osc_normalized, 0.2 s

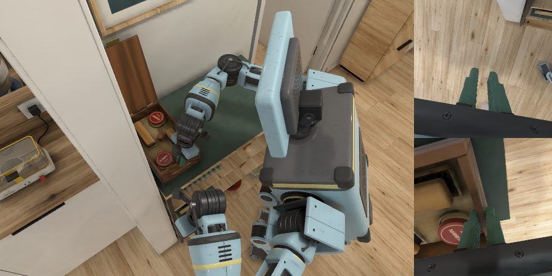R 504 63 929, 15 20 -97, -79 61 0, 11. L 386 338 1040, 28 18 -94, -59 -75 -32, 16. Base. Camera 270 528 1918, 14 -51 -85, -96 -27 0

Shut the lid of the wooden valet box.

[0.000, 0.000, 0.000, 0.000, 0.000, 0.000, 1.00, 0.000, 0.000, 0.000, 0.000, 0.000, 0.000, 0.72, 0.000, 0.000, 0.000]
